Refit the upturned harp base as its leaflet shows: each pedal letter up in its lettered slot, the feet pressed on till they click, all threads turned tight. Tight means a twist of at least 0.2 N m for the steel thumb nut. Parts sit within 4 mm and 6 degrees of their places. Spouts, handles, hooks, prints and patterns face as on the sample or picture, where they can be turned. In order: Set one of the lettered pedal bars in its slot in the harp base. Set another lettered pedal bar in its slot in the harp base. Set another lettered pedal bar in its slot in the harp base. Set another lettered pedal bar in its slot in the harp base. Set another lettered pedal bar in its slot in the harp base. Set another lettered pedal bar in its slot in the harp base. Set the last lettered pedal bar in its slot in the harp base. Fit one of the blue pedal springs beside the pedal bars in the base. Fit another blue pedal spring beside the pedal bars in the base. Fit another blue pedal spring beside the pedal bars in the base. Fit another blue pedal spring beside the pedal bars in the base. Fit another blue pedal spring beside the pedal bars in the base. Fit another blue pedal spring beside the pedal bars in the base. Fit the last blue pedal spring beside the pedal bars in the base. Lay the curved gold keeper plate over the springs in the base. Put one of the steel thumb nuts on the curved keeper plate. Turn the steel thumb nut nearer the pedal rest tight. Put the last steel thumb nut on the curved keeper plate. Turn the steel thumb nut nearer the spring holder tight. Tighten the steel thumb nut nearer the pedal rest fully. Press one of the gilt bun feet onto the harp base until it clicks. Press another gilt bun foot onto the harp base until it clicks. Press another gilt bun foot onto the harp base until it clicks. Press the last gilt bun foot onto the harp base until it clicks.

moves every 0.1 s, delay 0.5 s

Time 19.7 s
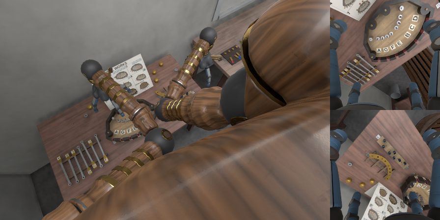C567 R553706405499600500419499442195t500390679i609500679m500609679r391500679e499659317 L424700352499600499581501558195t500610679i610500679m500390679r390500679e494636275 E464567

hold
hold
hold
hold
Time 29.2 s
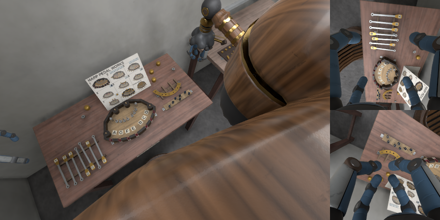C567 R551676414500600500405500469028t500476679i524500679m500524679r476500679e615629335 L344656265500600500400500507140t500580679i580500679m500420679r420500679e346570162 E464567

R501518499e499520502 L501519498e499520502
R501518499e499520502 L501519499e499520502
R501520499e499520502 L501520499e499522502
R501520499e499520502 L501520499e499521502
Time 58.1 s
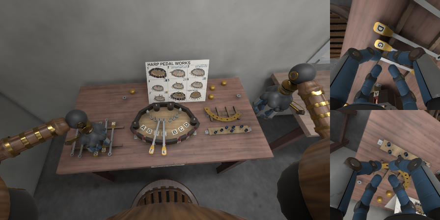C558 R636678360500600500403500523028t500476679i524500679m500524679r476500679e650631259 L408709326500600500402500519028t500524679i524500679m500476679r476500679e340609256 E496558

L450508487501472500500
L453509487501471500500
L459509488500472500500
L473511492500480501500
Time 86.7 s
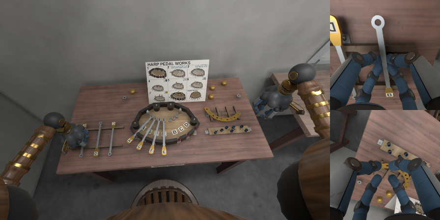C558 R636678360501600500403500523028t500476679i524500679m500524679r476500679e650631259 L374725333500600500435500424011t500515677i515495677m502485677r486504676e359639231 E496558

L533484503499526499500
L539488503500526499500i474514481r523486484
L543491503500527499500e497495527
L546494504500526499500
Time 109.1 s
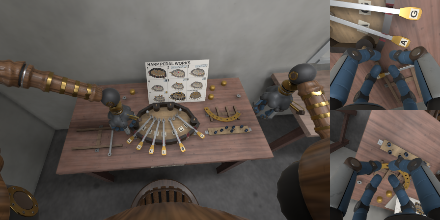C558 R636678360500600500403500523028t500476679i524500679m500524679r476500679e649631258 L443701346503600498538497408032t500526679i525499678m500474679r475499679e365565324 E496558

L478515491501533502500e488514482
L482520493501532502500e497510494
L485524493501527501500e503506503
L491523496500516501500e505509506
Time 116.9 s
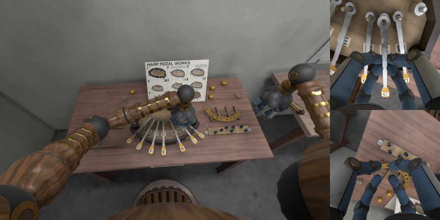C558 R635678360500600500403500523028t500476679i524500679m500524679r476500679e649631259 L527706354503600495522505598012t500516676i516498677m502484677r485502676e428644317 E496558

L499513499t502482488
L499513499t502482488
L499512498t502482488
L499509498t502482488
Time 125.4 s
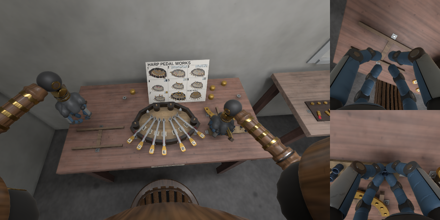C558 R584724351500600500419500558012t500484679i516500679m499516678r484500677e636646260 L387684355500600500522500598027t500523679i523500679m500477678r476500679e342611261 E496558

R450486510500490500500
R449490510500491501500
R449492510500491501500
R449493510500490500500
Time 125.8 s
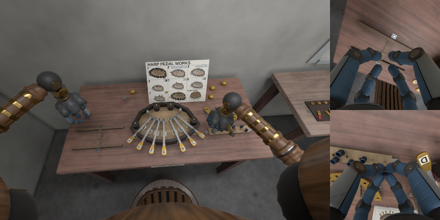C558 R577710352500600501414500550012t500484679i516500679m499516678r484500677e637644267 L387684355500600500522500598027t500523679i523500679m500477678r476500679e342611261 E496558

R449494510500490500500
R450494510501490501500
R450494510501490501500e473492542
R450493510501490501500e475483547
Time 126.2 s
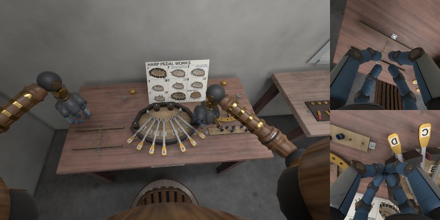C558 R555703357500600500407500536012t500484679i516500679m499516678r484500677e629646284 L387684355500600500522500598027t500523679i523500679m500477678r476500679e342611261 E496558

R450493511501491501500m500495498r503501499e470484544
R450493511501491501500e465489537
R450494510501492501500e462491532
R450495511501492501500e460490529
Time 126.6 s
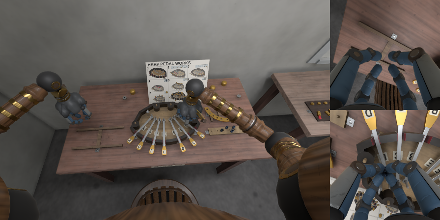C558 R533700362501600500402501522012t500484679i516500679m499516678r484500677e616646302 L387684355500600500522500598027t500523679i523500679m500477678r476500679e342611261 E496558

R451497511501492501500e459489527
R453502510501491502500e461488524
R459507509501490502500
R475512507501493501500
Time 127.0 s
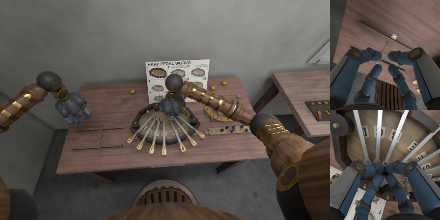C558 R510697366501600500400501507012t500484679i516500679m499516678r484500677e602640321 L387684355500600500522500598027t500523679i523500679m500477678r476500679e342611261 E496558

R491514503501497501500
R500510501i496499498r504500498
hold
hold
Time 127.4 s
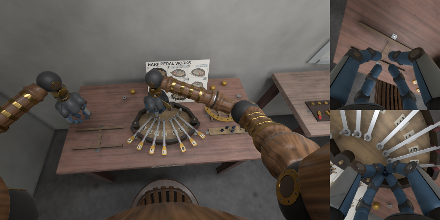C558 R488697371501600500400501495012t500484679i516500679m499516678r484500677e585635333 L387684355500600500522500598027t500523679i523500679m500477678r476500679e342611260 E496558

R501499499
hold
R501502499
R501504498
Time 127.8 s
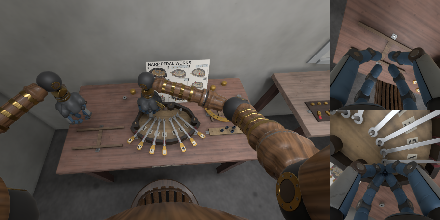C558 R481702373500600500401500488012t500484679i516500679m499516678r484500677e578635335 L388684355500600500522500598027t500523679i523500679m500477678r476500679e343611260 E496558

R501505498
R501506499
R501511499
R501514499
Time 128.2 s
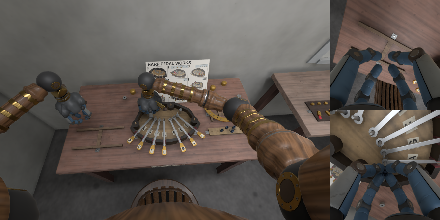C558 R481702373500600501401500488012t500484679i516500679m499516678r484500677e578635335 L387684355500600500522500598027t500523679i523500679m500477678r476500679e342611260 E496558

R501515498
R501513499
R501507499
hold
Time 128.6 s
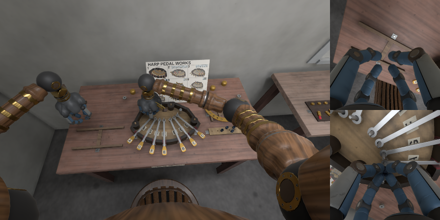C558 R480705373500600501401500488012t500484679i516500679m499516678r484500677e578636334 L387684355500600500522500598027t500523679i523500679m500477678r476500679e342611260 E496558

hold
Rt499503499i498500499m501496498r503500498
Rt500501499i499500499m500499499r501500499
Rt500499500i501500500m500501500r499500500
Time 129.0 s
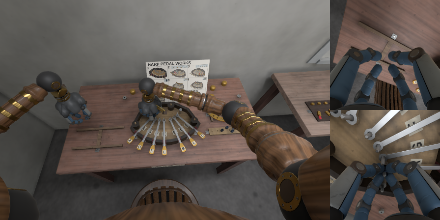C558 R481711373500600500401500488012t500484679i516500679m499516678r484500677e577638332 L387684355500600500522500598027t500523679i523500679m500477678r476500679e342611260 E496558

Rt500499500i501500500m500501500r498500500
Rt500498500i502500500m500502500r498500500
Rt500497500i503500500m500503500r497500500
Rt500497500i503500500m500503500
Rt500497500i503500500r498500501
R501498499t500497500i503500500m501503501r497500502
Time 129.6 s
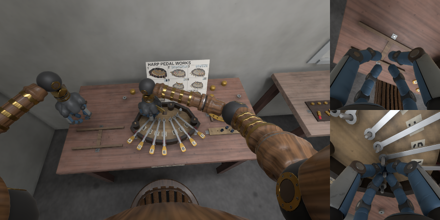C558 R480712373500600501401500488014t500483679i517500679m499517678r483500677e577638332 L387684355500600500522500598027t500523679i523500679m500477678r476500679e342611261 E496558

R501491499t500496500i504500500m501504501r496500502
R503483499
R515477497500502500500
R529476495500505500500e524497497
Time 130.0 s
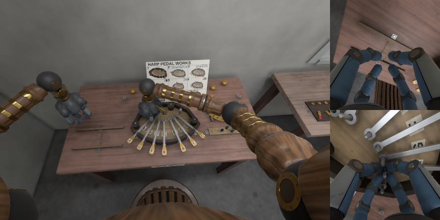C558 R480712373500600501401500488020t500480679i520500679m499520678r481500677e577638332 L387684355500600500522500598027t500523679i523500679m500477678r476500679e342611260 E496558

R542482493500507500500r499500500e534501490
R550489492499507500500e538505483
R553495490499506500500e539506478
R553498491499506499500
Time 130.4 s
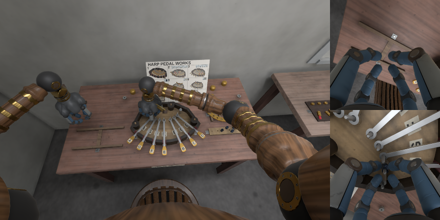C558 R481707372500600501401500488028t500476679i524500679m500523679r477500679e578637332 L387684355500600500522500598027t500523679i523500679m500477678r476500679e343611260 E496558

R553500491499506499500
R553501490499506499500
R553502490499507499500
R553502491499507500500
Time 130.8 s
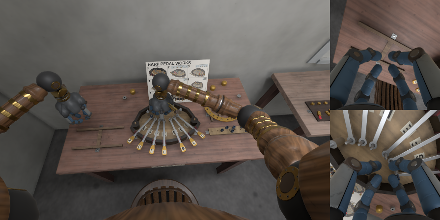C558 R500700370499600501400499498029t500476679i524500679m500524679r476500679e593638327 L387684355500600500522500598027t500523679i523500679m500477678r476500679e342611260 E496558

R553501491499507500500e534497471
R553501491499507499500
R553501491499507499500
R553501491499507499500
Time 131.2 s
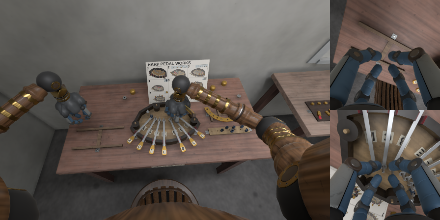C558 R522700366499600501400499507029t500476679i524500679m500524679r476500679e610641314 L387684355500600500522500598027t500523679i523500679m500477678r476500679e342611260 E496558

R553500491500507499500
R552501490500507500500
R552502491499506500500
R552505491499506499500
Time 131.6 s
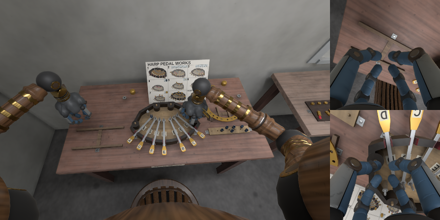C558 R545701363499600500402499518029t500476679i524500679m500524679r476500679e625640300 L387684355500600500522500598027t500523679i523500679m500477678r476500679e342611261 E496558

R551509492500507499500
R548515491500508500500
R540524493499508500500
R530531495500507499500
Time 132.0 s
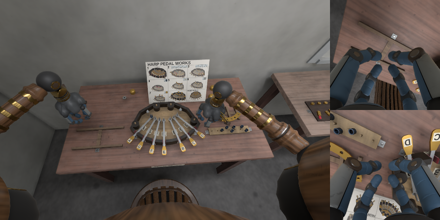C558 R567701359499600501404499528029t500476679i524500679m500524679r476500679e638638284 L387684355500600500522500598027t500523679i523500679m500477678r476500679e342611261 E496558

R516528497500504499500
R506520498
R500510499
hold
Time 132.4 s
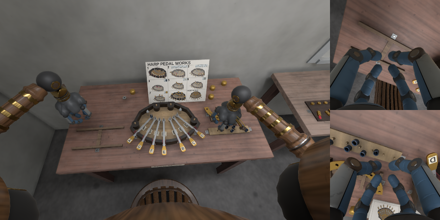C558 R589707356499600500408499539029t500476679i524500679m500524679r476500679e645635269 L387684355500600500522500598027t500523679i523500679m500477678r476500679e342611261 E496558

hold
hold
hold
R500504498
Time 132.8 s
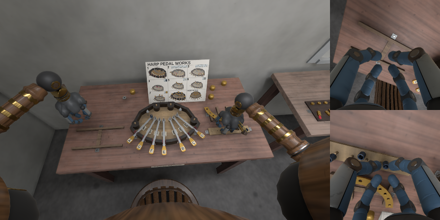C558 R595718355500600499410500543029t500476679i524500679m500524679r476500679e644637263 L387684355500600500522500598027t500523679i523500679m500477678r476500679e342611261 E496558

R499508497501501500500
R499511498
R500512498500500500500
R501511499
R500508499
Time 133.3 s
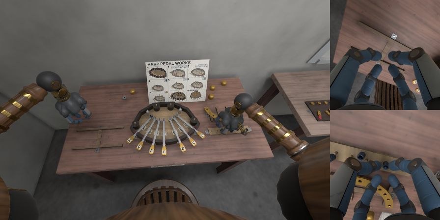C558 R595718355500600500410500543029t500476679i524500679m500524679r476500679e644637263 L387684355500600500522500598027t500523679i523500679m500477678r476500679e342611261 E496558

R500505499
hold
hold
R500499499t500503500i498500500m500497500r503500500
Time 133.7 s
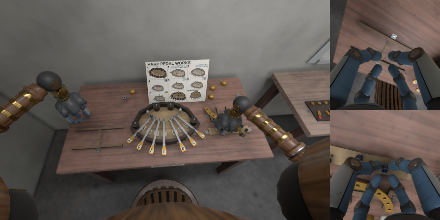C558 R595723354500600500410500544029t500476679i524500679m500524679r476500679e643639263 L387684355500600500522500598027t500523679i523500679m500477678r476500679e342611261 E496558

Rt500505500i496500500m500495500r505500500
Rt500505500i495500500m500495500r505500500
Rt500505500i495500500m500494500r505500500
Rt500505500i495500500m500494500r505500500
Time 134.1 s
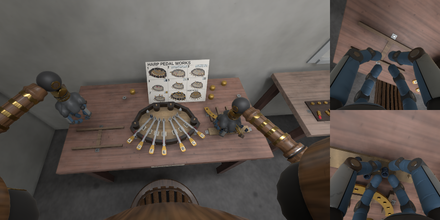C558 R595725354500600500410500544029t500476679i524500679m500524679r476500679e642639263 L387684355500600500522500598027t500523679i523500679m500477678r476500679e342611261 E496558

Rt500505500i495500500m500494500r506500500
Rt500500499i495500500m500494500r506500500
Rt500500499i494500500m500499499r501500499
Rt500505497i496500497m500494496r505500496
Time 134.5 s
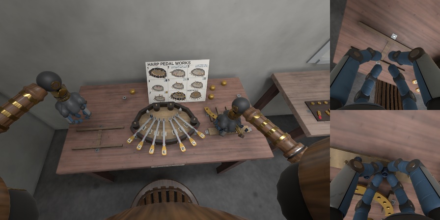C558 R594725354500600500410500544019t500481679i521500679m500519679r480500679e642639263 L387684355500600500522500598027t500523679i523500679m500477678r476500679e342611261 E496558

Rt500508497i494500495m500492495r507500495
Ri495500496r508500496
Rt500506498
hold
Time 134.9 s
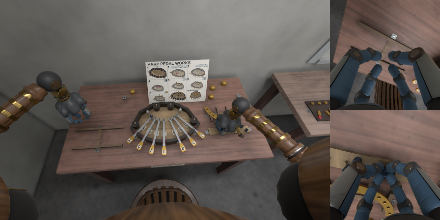C558 R595725354500600500410500544014t500482680i517500680m500515681r484500680e642639263 L387684355500600500522500598027t500523679i523500679m500477678r476500679e342611261 E496558

Ri494500497
hold
R500498499
R500491499
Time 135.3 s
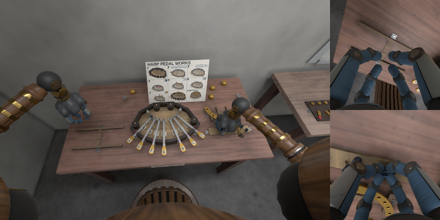C558 R594725354500600500410500544012t500484679i516500679m500515679r484500679e642639263 L387684355500600500522500598027t500523679i523500679m500477678r476500679e342611261 E496558

R499482500500501500500
R491470501500504500500
R481462502500507500500
R468465503500510500500
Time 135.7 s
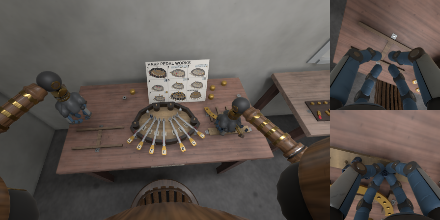C558 R594725354500600500410500544012t500484680i516500679m500515679r484500679e642639263 L387684355500600500522500598027t500523679i523500679m500477678r476500679e342611261 E496558

R457472505500512500500
R450480507500511500500
R447486507500510500500
R447491506500509500500e476509536
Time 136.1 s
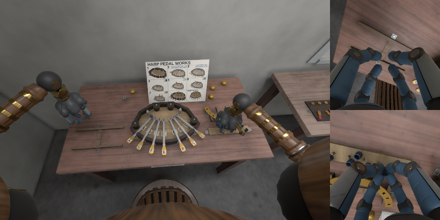C558 R592715355500600500412500547012t500484680i516500679m500515679r484500679e643638263 L387684355500600500522500598027t500523679i523500679m500477678r476500679e342611261 E496558

R447493506500509500500e482500542
R447493506500510500500e484493546
R447494506500510501500e483490547
R448494507500510501500e478493544
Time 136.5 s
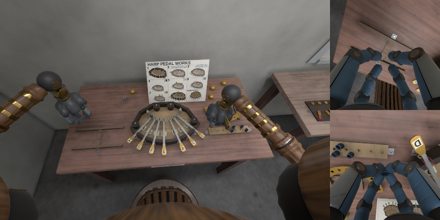C558 R573704358500600500421500561012t500484680i516500679m500515679r484500679e636643272 L387684355500600500522500598027t500523679i523500679m500477678r476500679e342611261 E496558

R448494507501510501500e470499539
R447493506501510501500e470495540
R447493506501510501500e466495538
R448493507501509501500e460500531
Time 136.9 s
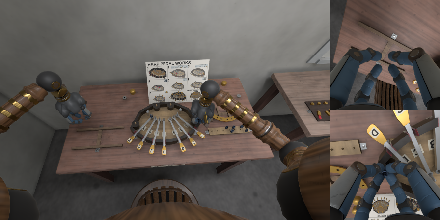C558 R549701360501600500431501572012t500484680i516500679m500515679r484500679e627645289 L387684355500600500522500598027t500523679i523500679m500477678r476500679e342611261 E496558

R448494506500508501500e457503526
R448496506501508501500e455502524
R448498507501508501500m499493497e455500522
R451502507501509501500e457500518
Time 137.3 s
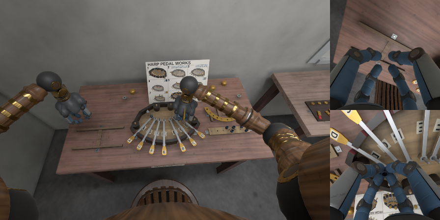C558 R526698364501600500443501582012t500484680i516500679m500515679r484500679e616642308 L387684355500600500522500598027t500523679i523500679m500477678r476500679e342611261 E496558

R457507506501510501500e461500513
R473512504501507501500
R489514502501503501500
R499510500
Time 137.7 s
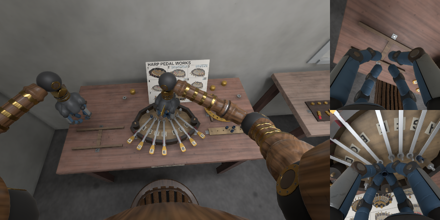C558 R503697367501600499454501589012t500484680i516500679m500515679r484500679e597642321 L387684355500600500522500598027t500523679i523500679m500477678r476500679e342611261 E496558

hold
R502500500501500501500
hold
R501500499
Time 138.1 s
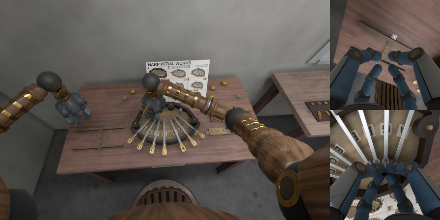C558 R487701369501600499465501594012t500484680i516500679m500515680r484500679e581642327 L387684355500600500522500598027t500523679i523500679m500477678r476500679e343611260 E496558

R502502499
R502504499
R502505499
R502506499
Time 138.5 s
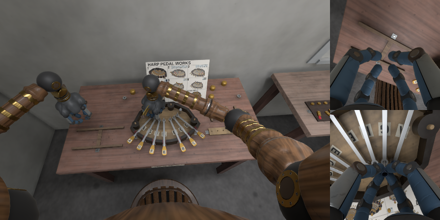C558 R486702369500600500465500594012t500484680i516500679m500515680r484500679e580644326 L387684355500600500522500598027t500523679i523500679m500477678r476500679e342611261 E496558

R502510500
R501514500
R501514499m499492496r506500497
R501513499
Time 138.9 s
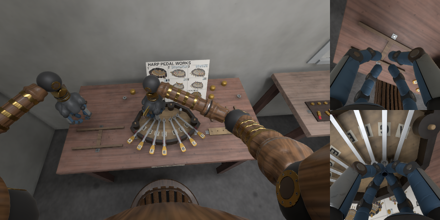C558 R486704369500600500465500594012t500484680i516500679m500515680r484500679e581644325 L387684355500600500522500598027t500523679i523500679m500477678r476500679e342611260 E496558

R501507499
R501502499
hold
hold
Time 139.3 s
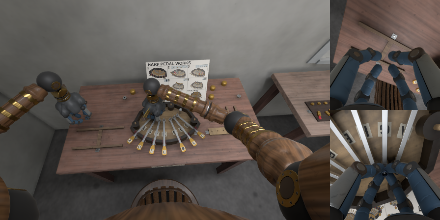C558 R487709369500600500465500594012t500484680i516500679m500515680r484500679e580645324 L387684355500600500522500598027t500523679i523500679m500477678r476500679e342611260 E496558

Rt500504498i495500498m499494497r505500498
Rt500501499i498500499m500498499r502500499
Rt500499500i501500500m500501500r499500500
Rt500499500i502500500m500501500r499500500
Rt500498500i502500500m500502500r498500500
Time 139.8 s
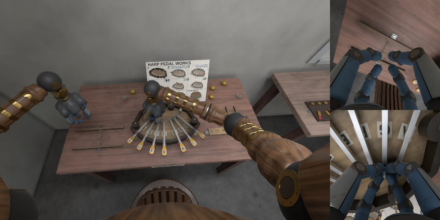C558 R487712369500600500465500594012t500484680i516500679m500515680r484500679e580646323 L387684355500600500522500598027t500523679i523500679m500477678r476500679e342611261 E496558

Rt500498500i503500500m500503500r497500500
Rt500494500i505500500m500507500r495500500
Rt500496500i503500500m500505500
Rt500498499m500503499r497500499
hold
R501498499t500499500i502500500m500501500r498500500
R501491499t500498500i503500500m500502500r498500500e500495506
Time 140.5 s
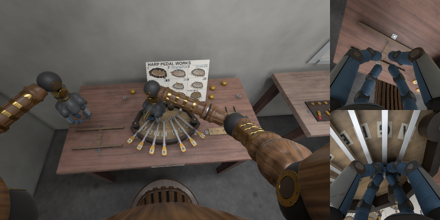C558 R487712369500600500465500594017t500481680i519500679m500518680r482500679e580646323 L387684355500600500522500598027t500523679i523500679m500477678r476500679e342611261 E496558

R503483499e502493508
R511474498
R522470496500501500500
R536476494
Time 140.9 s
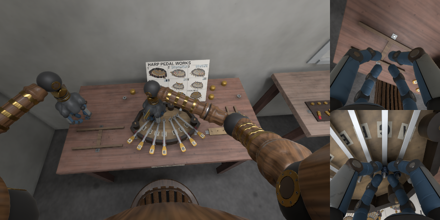C558 R487712369500600500465500594025t500478679i522500679m500522679r478500679e580646323 L387684355500600500522500598027t500523679i523500679m500477678r476500679e342611261 E496558

R547486493500502500500e534502485
R552493493e542494487
R553498492e546488489
R553502492499501499500e543491484
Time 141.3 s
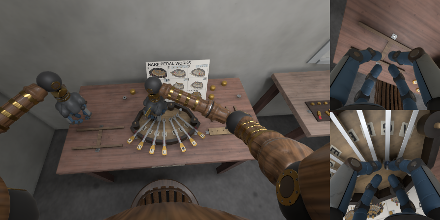C558 R490703369500600500465500594028t500476679i524500679m500524679r476500679e583645324 L387684355500600500522500598027t500523679i523500679m500477678r476500679e343611260 E496558

R553504492e538497477
R552504492499501500500e535498473
R552504492499502500500e534497472
R553504492e533495472
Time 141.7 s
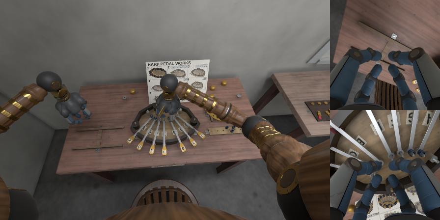C558 R509698367499600501467499595028t500476679i524500679m500524679r476500679e598645318 L387684355500600500522500598027t500523679i523500679m500477678r476500679e342611261 E496558

R553504492499501499500e531493472
R553504493499501499500e530491472
R551504493e528490471
R552504492500502500500e527489470
